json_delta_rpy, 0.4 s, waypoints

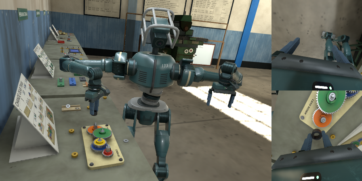R 333 -314 122, 0 0 -100, 95 -32 0, 33. L 272 372 209, -1 0 -100, 0 -100 0, 110. Base. Camera 1277 -115 607, -94 1 -34, -2 99 10

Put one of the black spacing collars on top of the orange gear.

{"right": {"position": {"x": -0.3, "y": -0.1, "z": 0.5}, "rotation": {"roll": -0.4, "pitch": -0.4, "yaw": 0.0}, "grip": 0.19}, "left": {"position": {"x": 0.2, "y": 0.2, "z": -0.5}, "rotation": {"roll": 0.0, "pitch": -0.5, "yaw": 0.0}}, "base": {"forward": -5.5, "left": -11.6, "turn_left": 2.4}}
